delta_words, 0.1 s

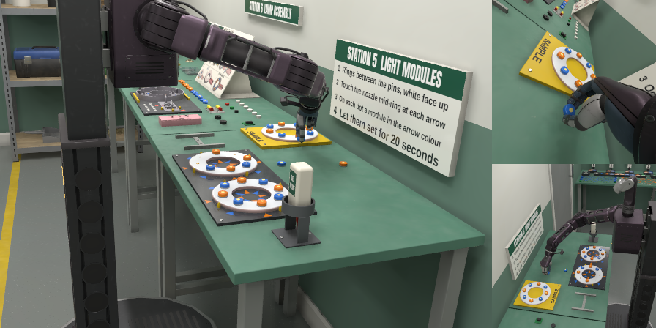R 186 470 1569, 1 100 0, 2 0 100, 17, tips 13 24 104, 20 54 105, 6 54 105, -8 34 48, -18 34 44. Base. Camera 1303, 1 34 94, 100 -4 0

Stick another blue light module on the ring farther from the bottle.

R left 50 up 3 near 22 tipaway 0 close 15t501513497i499493498m499494498r500501499l500500500 B500500500
